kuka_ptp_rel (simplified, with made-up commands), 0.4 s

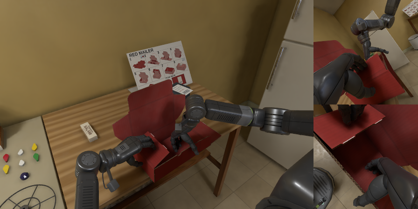R joints 51 20 -60 93 45 -93 37, 438 -57 877, -39 -14 -91, 85 31 -42, 89, tips 16 -6 124, 21 95 126, 4 100 124, -13 95 121, -27 95 107. L joints 30 34 -28 82 113 -68 -77, 464 115 930, 7 -61 -79, -9 78 -62, 61, tips 15 -9 125, 21 -86 125, 4 -84 125, -13 -85 122, -28 -88 109. Torso joints 352. Base. Camera 31 328 1496, 70 -43 -57, -53 -85 -2

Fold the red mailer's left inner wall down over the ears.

R: GRIP(89.4)
L: PTP_REL {A1 0.46, A2 -0.19, A3 -0.38, A4 -0.51, A5 -0.24, A6 -0.43, A7 0.07}
L: GRIP(58.6)
L: SET_thumb({thumb_x 0.0, thumb_y -2.5, thumb_z 0.0})
L: SET_index({index_x 0.0, index_y 3.4, index_z 0.0})
L: SET_middle({middle_x -0.1, middle_y 2.5, middle_z 0.6})
L: SET_ring({ring_x 0.0, ring_y 2.6, ring_z 0.0})
L: SET_little({little_x 0.0, little_y 2.5, little_z 0.0})
